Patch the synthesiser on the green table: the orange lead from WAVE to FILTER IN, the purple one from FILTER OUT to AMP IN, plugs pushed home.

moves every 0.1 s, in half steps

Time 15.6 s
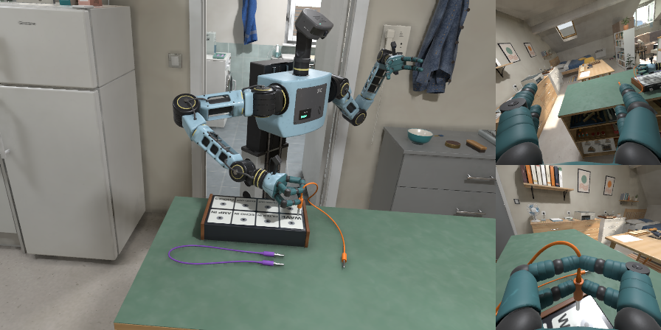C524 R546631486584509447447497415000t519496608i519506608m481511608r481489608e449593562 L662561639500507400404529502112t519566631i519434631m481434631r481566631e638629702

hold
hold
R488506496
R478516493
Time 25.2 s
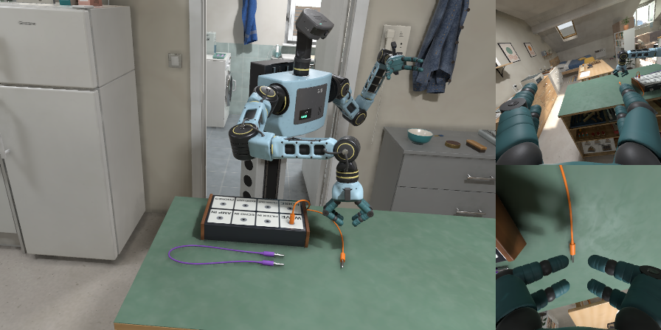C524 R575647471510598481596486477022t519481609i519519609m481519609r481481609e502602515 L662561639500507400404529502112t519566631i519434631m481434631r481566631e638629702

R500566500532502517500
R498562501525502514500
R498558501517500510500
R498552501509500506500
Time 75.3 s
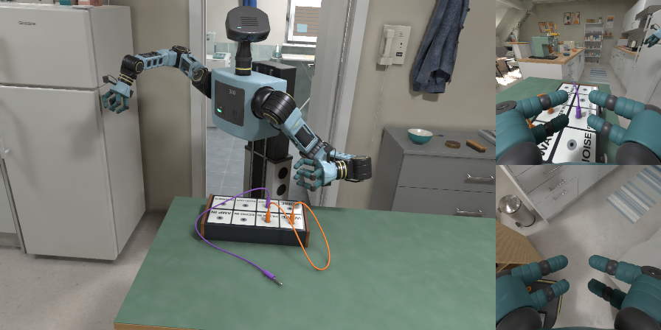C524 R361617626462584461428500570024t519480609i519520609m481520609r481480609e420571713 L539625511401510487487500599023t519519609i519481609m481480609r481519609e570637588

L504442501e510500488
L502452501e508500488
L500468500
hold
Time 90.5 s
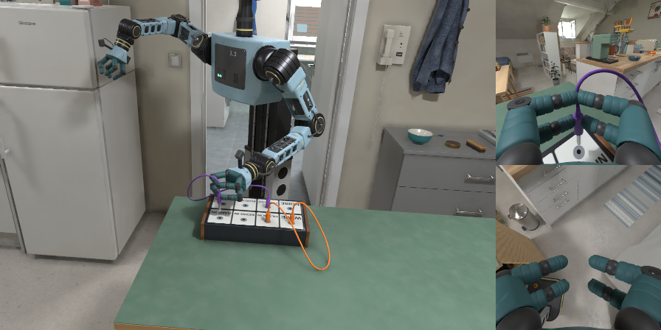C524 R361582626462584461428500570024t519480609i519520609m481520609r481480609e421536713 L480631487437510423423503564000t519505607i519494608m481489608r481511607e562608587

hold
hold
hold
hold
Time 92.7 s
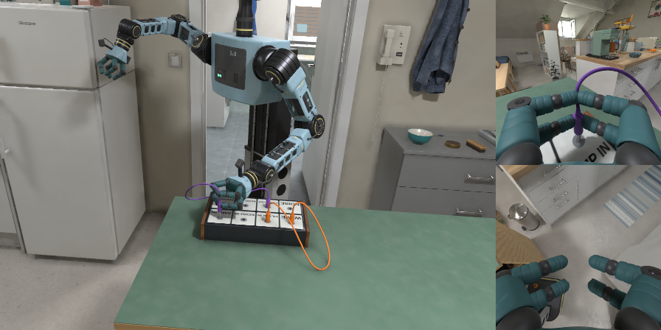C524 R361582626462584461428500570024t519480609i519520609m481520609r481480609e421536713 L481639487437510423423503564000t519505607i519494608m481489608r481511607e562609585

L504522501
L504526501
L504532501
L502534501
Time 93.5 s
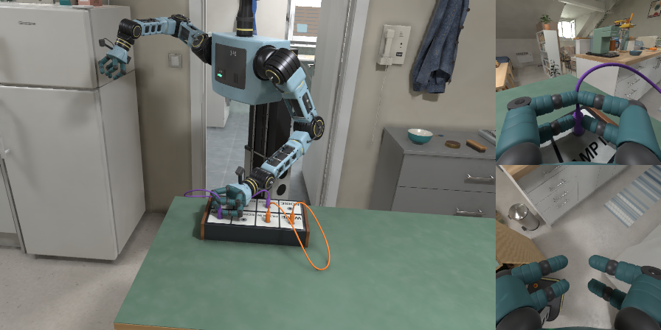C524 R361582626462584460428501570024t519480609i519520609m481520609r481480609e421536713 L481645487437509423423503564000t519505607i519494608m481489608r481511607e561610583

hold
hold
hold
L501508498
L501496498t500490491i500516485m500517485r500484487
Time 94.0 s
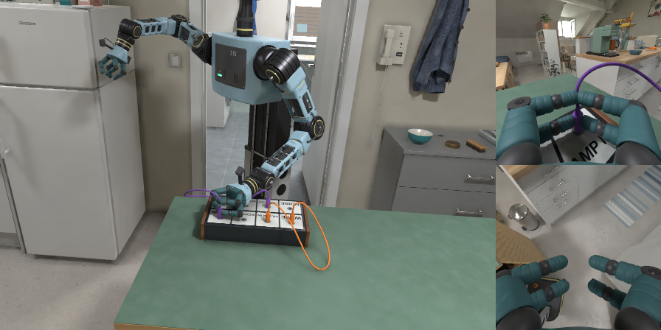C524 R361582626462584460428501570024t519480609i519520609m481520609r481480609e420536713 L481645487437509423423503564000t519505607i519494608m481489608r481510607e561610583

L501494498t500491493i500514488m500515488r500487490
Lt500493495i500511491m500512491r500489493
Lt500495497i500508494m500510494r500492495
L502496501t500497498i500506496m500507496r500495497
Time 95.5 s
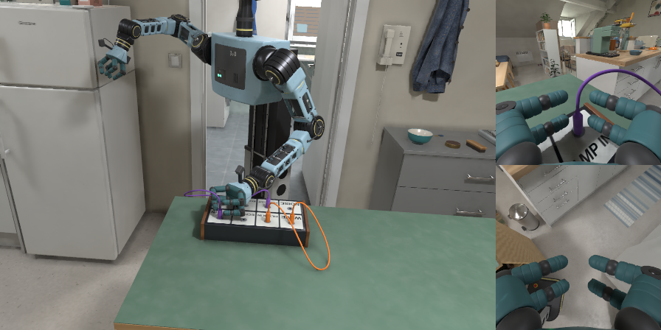C524 R361582626462584461428500570024t519480609i519520609m481520609r481480609e421536713 L481644487437510423423503564023t519520609i519480609m481480609r481520609e561610584

Lr500499500
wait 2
L511496511t500509504i500491504m500491504r500509504
L522492525t500511505i500490505m500490505r500511505
L534478541
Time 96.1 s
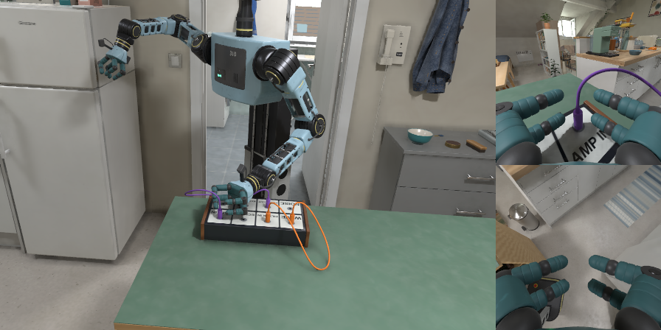C524 R361582625462584461428500570024t519480609i519520609m481520609r481480609e421536713 L483643490437510423423503564038t519528613i519473613m481473613r481527613e562609585

L542460549500500500500
L535428537
L523400513503500497500
L518386474510500493500
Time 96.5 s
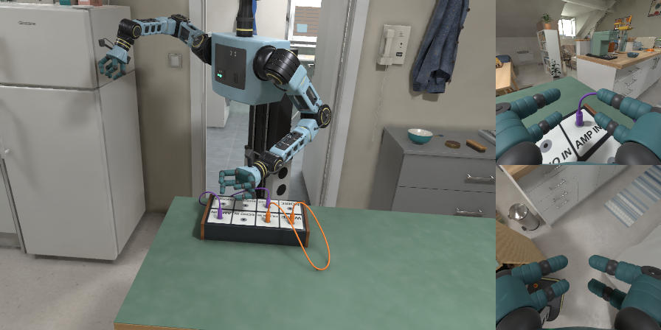C524 R361582626462584461428500570024t519480609i519520609m481520609r481480609e421536713 L488634495437511423423503564043t519530614i519470614m481470614r481530614e568601593

L518388443518500486500i500499500m500499500e525494472
L524404420524500480500
L533420410530500475500
L545436413533498472500
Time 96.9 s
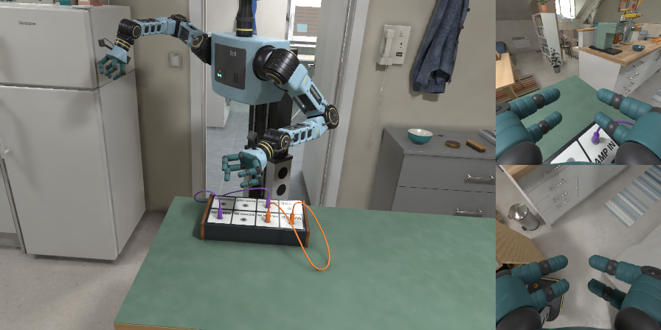C524 R361582626462584460428501570024t519480609i519520609m481520609r481480609e421536713 L492617482439530427424503565044t519530614i519470614m481470614r481530614e573601584

L552450423535498470500
L559460436535498470500
L564468447537498471500
L568470457535498470500
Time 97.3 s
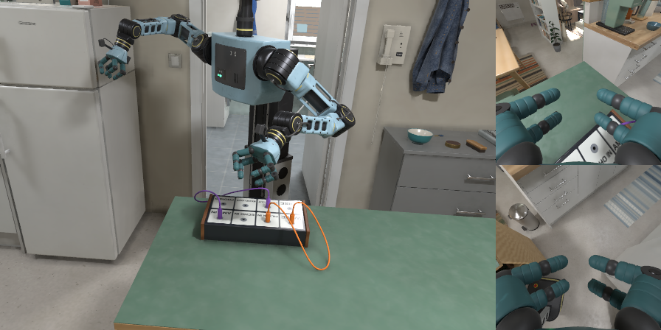C524 R361582625462584461428500570024t519480609i519520609m481520609r481480609e421536713 L502611471446554435424502565044t519530614i519470614m481470614r481530614e582597564

L568474465535498470500e518468422
L566476473532500474500e509476436
L560478479527500476500
L552482485522500481500
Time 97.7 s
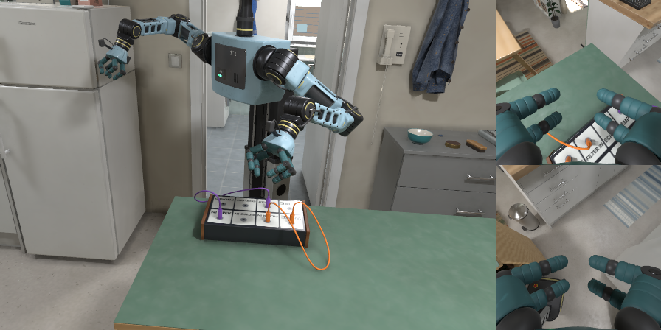C524 R361582625462584461428500570024t519480609i519520609m481520609r481480609e421536713 L512608467456572446424502565044t519530614i519470614m481470614r481530614e585591552

L541486488516498486500
L527492493511498491500
hold
L506498500
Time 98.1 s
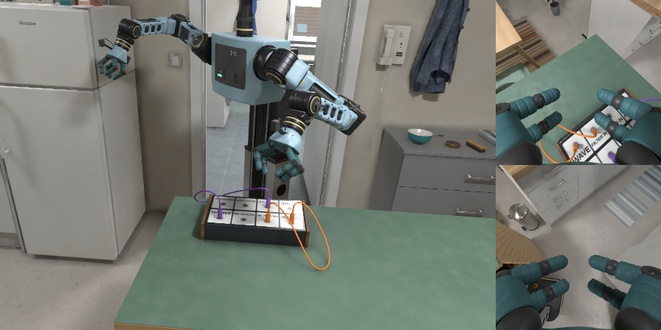C524 R361582625462584461428500570024t519480609i519520609m481520609r481480609e421536713 L517606466460577451424502565044t519530614i519470614m481470614r481530614e585589548

hold
hold
hold
hold
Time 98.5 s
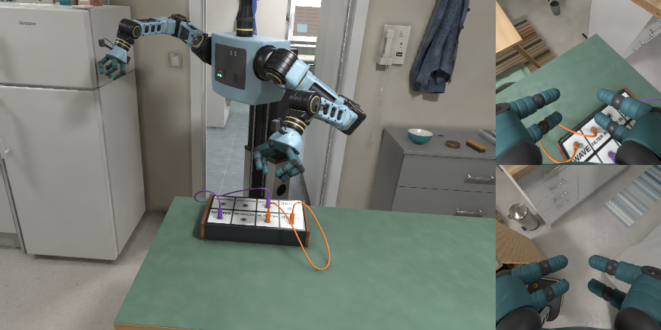C524 R361582625462584461428500570024t519480609i519520609m481520609r481480609e421536713 L517606466460577451424502565044t519530614i519470614m481470614r481530614e585589548

hold
hold
hold
hold
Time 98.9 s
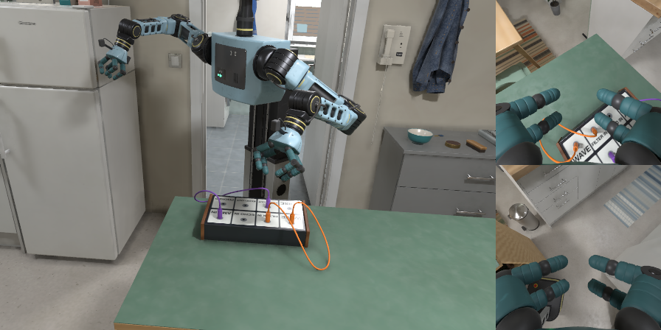C524 R361582625462584461428500570024t519480609i519520609m481520609r481480609e421536713 L517606466460577451424502565044t519530614i519470614m481470614r481530614e585589548

done
